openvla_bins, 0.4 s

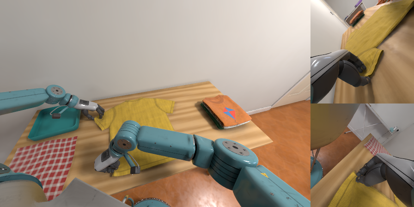R -170 261 444, 3 69 72, -97 21 -15, 0, tips 16 38 125, 22 51 126, 4 44 123. L -338 80 637, 2 69 72, -94 25 -21, 24, tips 15 -26 125, 21 -65 126, 4 -66 125. Base. Head 20 46. Camera 527, 0 -70 -72

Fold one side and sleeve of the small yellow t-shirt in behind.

128 128 128 128 128 128 0 128 128 128 128 128 128 128 128 128 132 127 129 128 128 130 18 128 125 128 128 134 128 128 133 128 128 128 128 128 128
